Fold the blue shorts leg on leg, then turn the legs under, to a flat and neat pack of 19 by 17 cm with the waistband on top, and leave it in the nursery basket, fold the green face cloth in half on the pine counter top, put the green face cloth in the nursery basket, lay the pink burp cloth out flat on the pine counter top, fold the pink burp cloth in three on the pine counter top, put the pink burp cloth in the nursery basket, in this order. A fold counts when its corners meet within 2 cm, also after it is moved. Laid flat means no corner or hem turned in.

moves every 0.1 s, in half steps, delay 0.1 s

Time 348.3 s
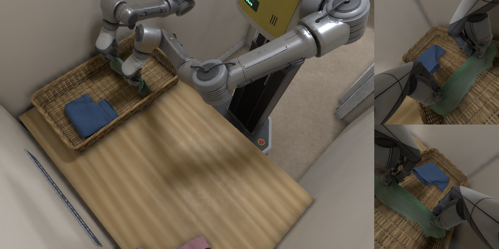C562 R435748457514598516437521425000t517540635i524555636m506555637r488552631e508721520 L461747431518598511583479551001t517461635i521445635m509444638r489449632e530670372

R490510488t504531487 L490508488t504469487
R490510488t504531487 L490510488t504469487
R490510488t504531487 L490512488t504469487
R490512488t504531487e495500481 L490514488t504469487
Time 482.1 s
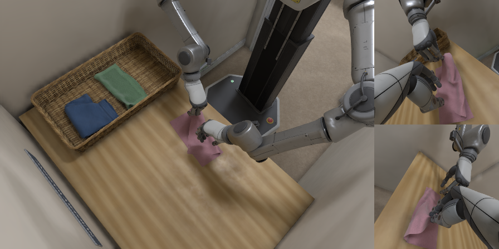C562 R523752396489599493538498408000t517544635i527554636m506550635r489552632e486671499 L536753364493600497575503434027t515473634i526429636m507429635r488431631e626653347

Rt502520492 L462506492506500498500i499500500
Rt502520492 L463510496504498501500t500499500
Rt502520492 L466514497504498501500i499501499
Rt502520492 L467516501t500499500
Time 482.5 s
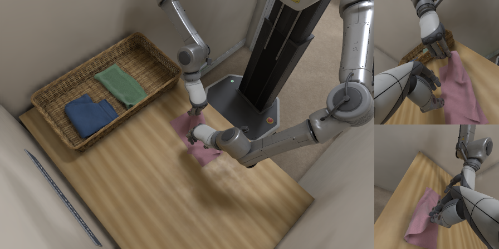C562 R523752396489599493538498408000t517544635i527554636m506550635r489552632e486671499 L527755362495600502575506434029t515473634i525427636m507427635r488427631e618658350

Rt502520492 L466520503502500501500
Rt502520492 L468524505
Rt502520492 L471526506501500504500
Rt502520492 L473524507501500504500
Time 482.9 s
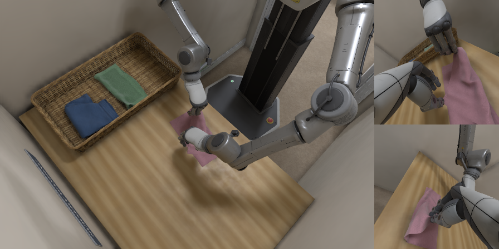C562 R523752396489599493538498408000t517544635i527554636m506550635r489552632e486671499 L520760362494600505575508434028t515472634i524427635m507427635r488427631e611665354

Rt502520492 L477526508501500502500
Rt502520492 L481524507501500502500
Rt502520492 L486518508501500502500
Rt502520492 L491510507
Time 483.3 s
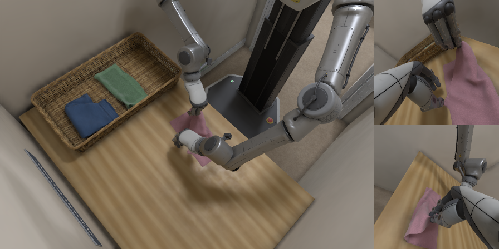C562 R523752396489599493538498408000t517544635i527554636m506550635r489552632e486671499 L515765363493599507575510434028t515472634i524427635m507427635r488427631e605671359

Rt502520492
Rt502520492
Rt502520492 L503496503
Rt502520492
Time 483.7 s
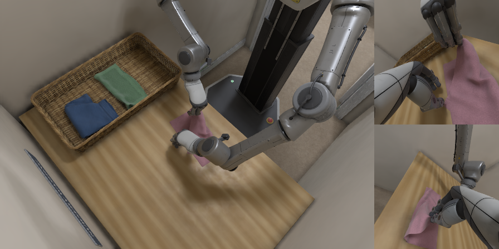C562 R523752396489599493538498408000t517544635i527554636m506550635r489552632e487671499 L514767364492599507575510434028t515472634i524427635m507427635r488427631e604673360

Rt502520492
Rt502520492 L501502502
Rt502520492 L499506502
Rt502520492 L499510504
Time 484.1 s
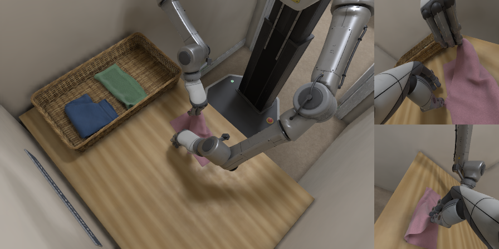C562 R523752396489599493538498408000t517544635i527554636m506550635r489552632e487671499 L514767363492599507575510434028t515472634i524427635m507427635r488427631e604673360

Rt502520492 L500512506
Rt502520492 L500514506
Rt502520492 L499512504
Rt502520492 L501510504
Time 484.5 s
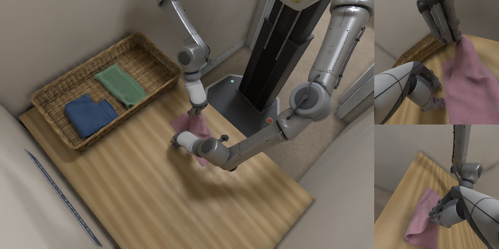C562 R523752396489599493538498408000t517544635i527554636m506550635r489552632e487671499 L513770364492599507575510434028t515472634i524427635m507427635r488427631e602676362

Rt502520492 L501508504
Rt502520492 L501504504
Rt502520492
Rt502520492
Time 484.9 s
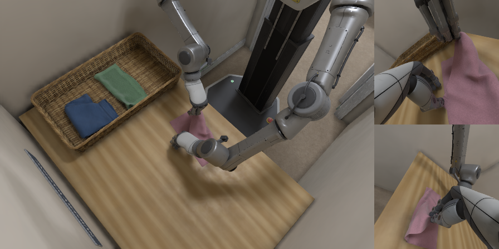C562 R523751396489599493538498408000t517544635i527554636m506550635r489552632e487671499 L513772364492599507575510434028t515471634i524427635m507427635r488427631e602677363

Rt502520492
Rt502520492 L501504504
R498500499t502520492 L502504501
R493502496t502520492 L503504497
R490504493502500499500t502520492 L505504495
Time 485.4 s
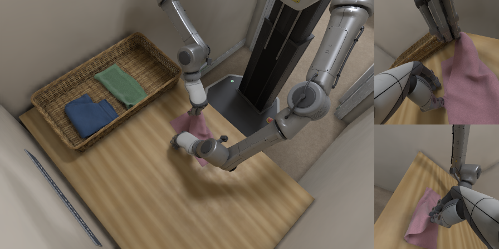C562 R523752396489599493538498408000t517544635i527554636m506550635r489552632e487671498 L513772364492600506575510434027t515471634i524427635m507427635r488427631e602677363

R489506491t502520492 L504504493
R489506491501500498500t502520492 L506504490
R489508491t502520492 L506502490t499505501
R485508490t502520492 L507502490t499506501
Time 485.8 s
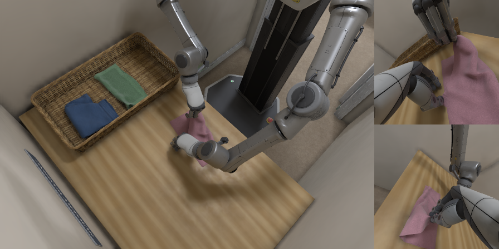C562 R521753394490599494539498408000t517544635i527554636m506550635r489552632e487669496 L514772362492599507575510434024t516467633i524427635m507427635r488427631e601677364

R485508490501500498500t502520492 L507502488t499507501
R486510487t502520492 L509502487t499508501
R486510487t502520492 L509502487t499508501
R486512487502500499500t502520492 L510502485t499508501
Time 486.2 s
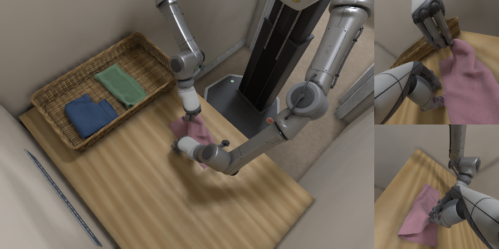C562 R518756391491599495539499408000t517544635i527554636m506550635r489552632e488667492 L514772359492599507575510434025t515469633i524427635m507427635r488427631e601678364

R484512488501500498500t502520492 L509502487
R484512488t502520492 L509504487t499507502
R485514490501500498500t502520492 L511504487
R483514490t502520492 L511504487
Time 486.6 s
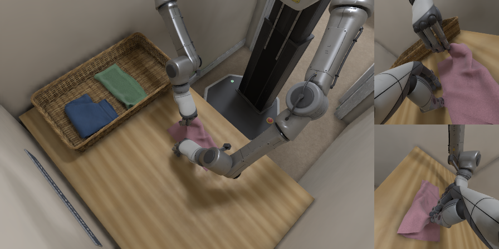C562 R514759388492600496539499408000t517544635i527554636m506550635r489552632e490666488 L515772356492599507575510434027t515471634i524427635m507427635r488427631e601678364

R484514488t502520492e515480465 L510504485
R487514489502500499500t502520492e517480462 L511504487
R485512490t502520492e518480466 L511504487
R487512491499500498500t502520492e520486466 L509504489t499507501
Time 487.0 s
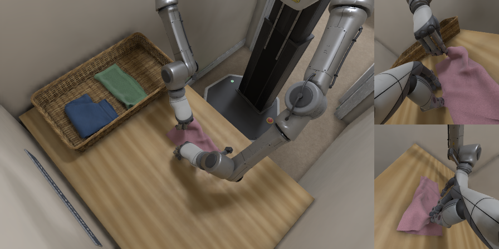C562 R511762385493600497539500408000t517544635i527554636m506550635r489552632e493662481 L517772352492599507575510434027t515471634i524427635m507427635r488427631e601679365

R487512491499500498500t502520492e522490467 L510504491
R488512495t502520492e521496471 L510504491
R490510494t502520492e520500476 L512504490
R493510496t502520492 L510504493
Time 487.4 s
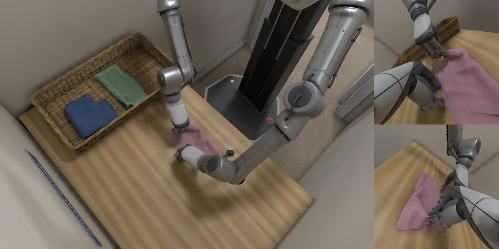C562 R508765382495600497539499408000t517544635i527554636m506550635r489552632e496661476 L518772349492599507575510434027t515471634i524427635m507427635r488427631e600679366

R495510497502502499500t502520492 L510504493
R495508497t502520492 L509504493t499508501
R496506499t502520492 L509504495
R499504502t502520492
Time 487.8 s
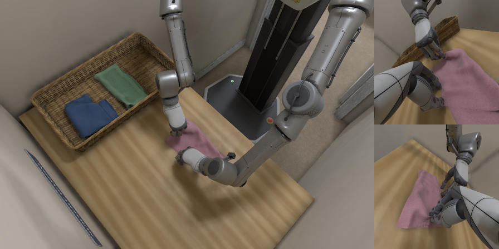C562 R506768381495600498538500408000t517544635i527554636m506550635r489552632e500663473 L519772347492599507575510434027t515471634i524427635m507427635r488427631e599680367

R501500504t502520492
Rt502520492
Rt502520492
Rt502520492
Rt502520492 Lt499507500
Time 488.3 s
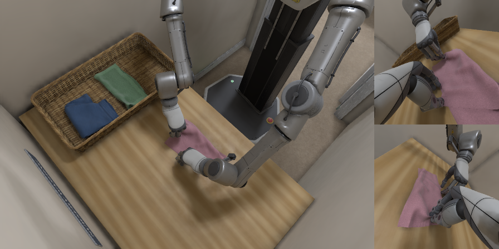C562 R505769380495600498538500408000t517544635i527554636m506550635r489552632e500664473 L519772347492599507575510434028t515471634i524427635m507427635r488427631e599680367

R504496505t502520492
Rt502520492
R504496505t502520492 Lt499507501
Rt502520492
Rt502520492
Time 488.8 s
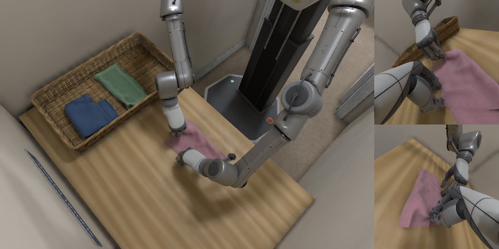C562 R505769380495600498538500408000t517544635i527554636m506550635r489552632e500664473 L519772347492599507575510434029t515472633i524427635m507427635r488427631e599680367

Rt502520492 Lt499506502
Rt502520492 L505496505t498512501i500495500m500495500r500495500
Rt502520492 L505484503t497517501i500491500m500491500r500491500
Rt502520492 L502472501t497519499i500489500m500489500r500489500
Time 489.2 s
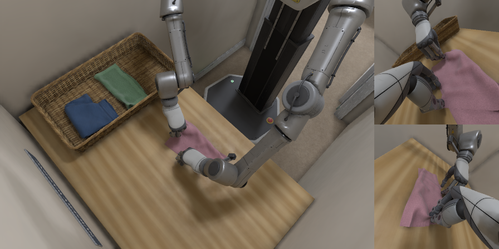C562 R505769380495600498538500408000t517544635i527554636m506550635r489552632e500664473 L519771346492600506575510434038t514479635i524424635m507425635r488424631e599680366

Rt502520492 L501464502t499507499i500492500m500492500r500492500
Rt502520492 L501462502t500498500
Rt502520492 L498464501t501494500
Rt502520492 L498468499502498499500t501495500
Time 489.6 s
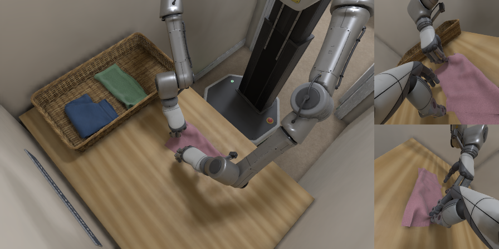C562 R505769380495600498538500408000t517544635i527554636m506550635r489552632e500664473 L519765346492599506575510434057t512488634i525415635m507415636r488414631e603674361

Rt502520492 L497472497502496499500
R501492504499500502500t502520492 L498472492502494499500
R502482501495500505500t502520492 L496472493501492498500
R507476502494500508500t502520492 L493472491503488497500
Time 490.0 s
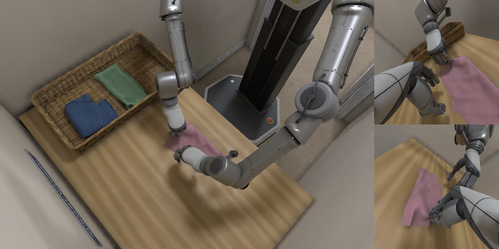C562 R505768380494600498538500408000t517544635i527554636m506550635r489552632e500663473 L518759344492599508577511437054t513485634i525415635m507415635r488414631e604671359

R510472506493500510500t502520492e481498520 L495472489503486497500
R510472507492500508500t502520492 L494472487503484497500
R510470506490500509500t502520492 L492472486505482496500
R507468502491500511500t502520492 L492474486505480496500
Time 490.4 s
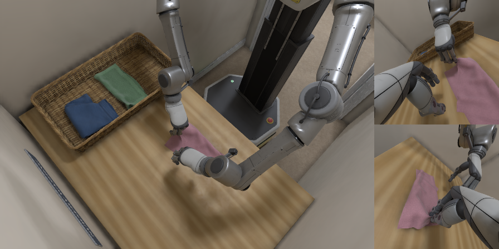C562 R506762379487599493539498408000t517545635i527554636m506550635r489552632e496662477 L516754341494599510584510446054t513485634i525415635m507415635r488414631e605667357

R502466501491500511500t502520492 L493474483505478496500
R501462498491498511500t502520492 L493474481507476496500
R499462498491500511500t502520492 L491476482507474496500
R498460499491500511500t502520492 L489478484507474496500
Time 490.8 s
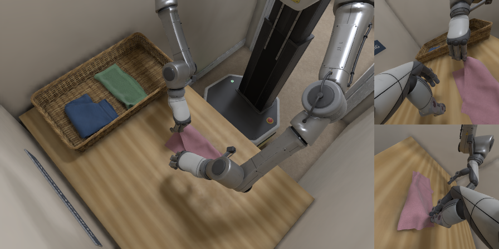C562 R506755378479597486539495408000t517545635i527554636m506550635r489552632e492667485 L514749336495599514592510461054t513485634i525415635m507415635r488414631e605664355

R496458499493500510500t502520492 L489478484507474496500
R495454497493500510500t502520492 L491478484507476496500
R493454496493500510500t502520492 L493480483507476496500
R490452494493500510500t502520492 L494482485507476496500
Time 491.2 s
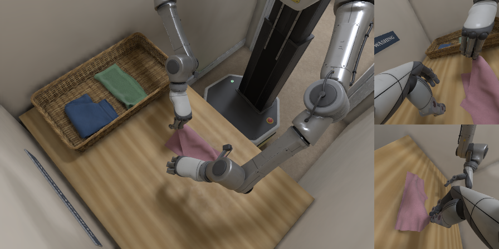C562 R504746377471594481539493408000t518545635i527554636m506550635r489552632e490668489 L512745332495598519597508479054t513485634i525415635m507415635r488414631e605662354

R488450493493500510500t502520492 L493482490507478496500
R484448494493500510500t502520492 L493482491507480496500
R481448493493500510500t502520492e489472497 L493482491508482498500
R481446491492500508500t502520493e490470493 L493482491508482498500
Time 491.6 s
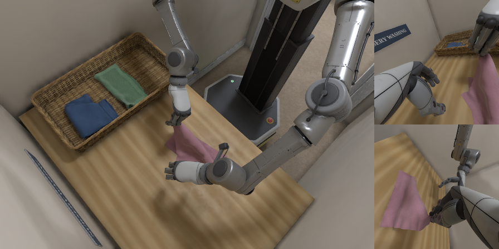C562 R501736375464590476540491409000t518545635i527554636m506550635r489552632e488665491 L510742329495597524600506496054t513485634i525415635m507415635r488414631e605659353

R480446489494500508500t502520493e492474494 L493484491508480498500
R478446489494500508500t502520493e492472494 L495484491508480500500
R478444489494500508500t502519492e492468492 L496484493508482500500
R478444489496500507500t502519492e492466494 L496482493508482500500
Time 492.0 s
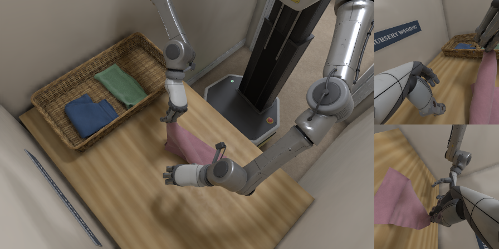C562 R496724372459587471541489409000t518545635i527555636m506551635r489552632e485659491 L509739327492595529599505510054t513485634i525415635m507415635r488414631e606658353

R477444492495500505500t502519492 L496484493509480502500
R477444492495500505500t502519493 L496484493509480502500
R478446489497500505500t502519493 L496486493509482502500
R478446489497500505500t502519493 L494486493509482502500
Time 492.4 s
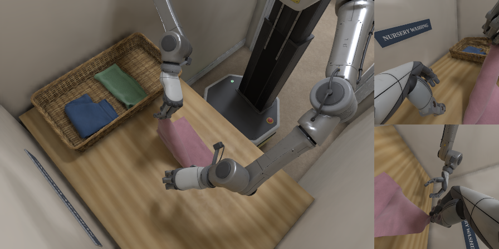C562 R491713369455584469541488410000t518545635i527555636m506551635r489552632e483652491 L507736325487593534597504524054t513485634i525415635m507415635r488414631e607656352

R479448491t502519493 L496488493509482504500
R479450491497500503500t502519493 L496488495509482504500
R477448492497500503500t502519493 L499488496509482504500
R479450491497500503500t502519493 L499488496509482504500
